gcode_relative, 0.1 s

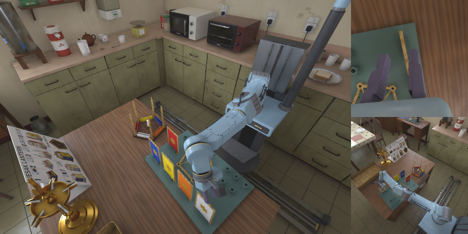R 804 210 217, 20 48 -86, 98 -8 18, 28. Base. Camera 1034 315 843, -48 -54 -69, -72 69 -3

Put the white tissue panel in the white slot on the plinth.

G91 G1 X1.2 Y3.0 Z-4.5
